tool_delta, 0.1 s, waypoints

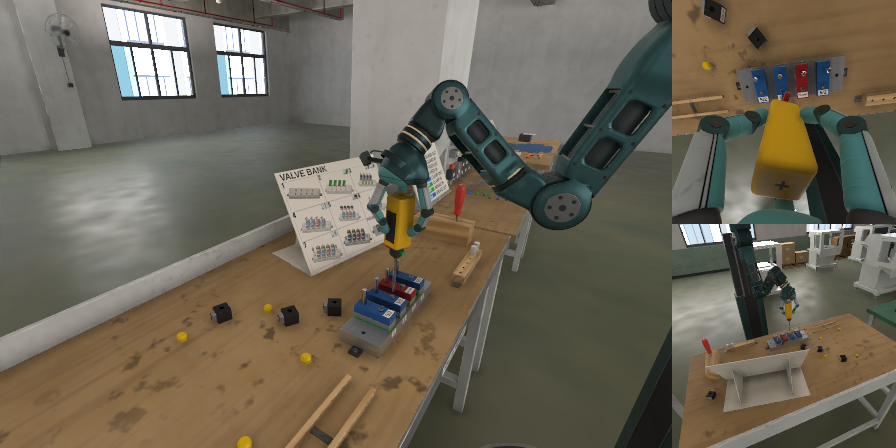R 127 259 627, -1 100 2, 95 1 31, 42, tips 0 -28 152, 26 15 153, -25 15 152. Base. Camera 493, 0 38 93, 100 -1 0

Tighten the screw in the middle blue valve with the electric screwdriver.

R500500501500500500485t500523490i471483484m527484485 B499500500
